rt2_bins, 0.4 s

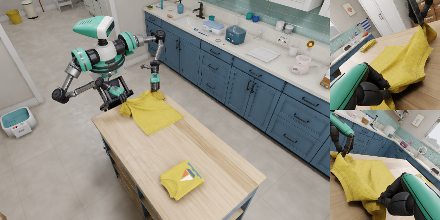R 425 -78 119, 16 23 -96, 79 56 27, 0, tips 14 51 122, 22 49 125, 3 50 127, -13 47 122, -28 49 109. L 424 172 70, 17 -24 -96, -80 53 -27, 0, tips 15 -43 125, 21 -55 127, 4 -49 127, -13 -47 122, -27 -49 109. Base. Camera 1639 -553 1200, -59 41 -69, 60 80 -5

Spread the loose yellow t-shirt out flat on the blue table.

0 123 122 115 123 131 130 255 128 128 128 128 128 128 128 128 128 128 128 128 128 128 128 123 121 112 132 132 126 255 128 128 128 128 128 128 128 128 128 128 128 128 128 128 128 128 128 128
